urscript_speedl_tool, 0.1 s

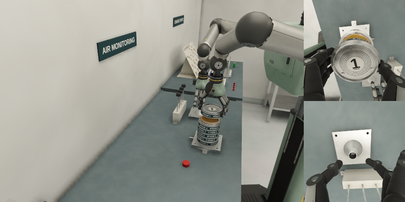R 305 576 1210, 0 100 -1, -33 -1 -94, 54, tips 0 -37 145, 23 101 130, 0 34 147, -23 103 129. L 294 488 918, 1 100 0, -86 1 52, 102, tips 0 63 145, 23 -52 147, 0 -57 147, -23 -53 147. Base. Camera 681, 0 43 90, 100 1 0

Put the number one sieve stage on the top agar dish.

speedl(in_tool([0.000, 0.000, 0.000, 0.00, 0.00, 0.00]), a=5) # right
rq_move(147) # right
set_thumb([0.000, 0.000, 0.000]) # right
set_index([0.000, 0.000, 0.000]) # right
set_middle([0.000, 0.000, 0.000]) # right
set_ring([0.000, 0.000, 0.000]) # right
speedl(in_tool([0.000, 0.000, 0.000, 0.00, 0.00, 0.00]), a=5) # left
rq_move(79) # left
set_thumb([0.000, 0.000, 0.000]) # left
set_index([0.000, 0.000, 0.000]) # left
set_middle([0.000, 0.000, 0.000]) # left
set_ring([0.000, 0.000, 0.000]) # left
set_base([0.000, 0.000, 0.00])
